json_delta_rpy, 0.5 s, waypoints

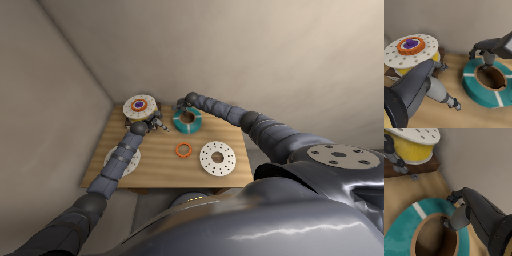R 663 -157 46, 0 0 -100, 98 19 0, 38, tips 16 21 124, 23 75 125, 6 74 125, -10 40 62, -21 39 57. L 585 -18 85, 4 -56 -83, -99 -12 3, 96, tips 15 12 123, 23 -106 124, 6 -106 125, -10 -40 66, -21 -39 59. Base. Head -20 57. Camera 114 -24 715, 51 -19 -84, -34 -94 0

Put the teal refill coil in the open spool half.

{"right": {"position": {"x": -2.4, "y": -34.0, "z": -1.9}, "rotation": {"roll": -0.4, "pitch": 0.0, "yaw": -28.6}, "grip": 0.24, "thumb": {"thumb_x": 2.9, "thumb_y": 32.8, "thumb_z": -11.1}, "index": {"index_x": -1.8, "index_y": -18.9, "index_z": -4.0}, "middle": {"middle_x": -0.5, "middle_y": -16.9, "middle_z": -5.0}, "ring": {"ring_x": 0.0, "ring_y": 0.0, "ring_z": -4.2}, "little": {"little_x": 0.5, "little_y": 0.7, "little_z": -3.8}}, "left": {"position": {"x": 0.4, "y": 0.0, "z": -0.3}, "rotation": {"roll": 0.0, "pitch": 0.1, "yaw": 0.0}, "thumb": {"thumb_x": -0.1, "thumb_y": -0.3, "thumb_z": 0.1}, "middle": {"middle_x": -0.5, "middle_y": 0.0, "middle_z": 0.0}, "ring": {"ring_x": 0.0, "ring_y": 0.0, "ring_z": 0.4}, "little": {"little_x": 0.2, "little_y": 0.0, "little_z": -0.2}}}
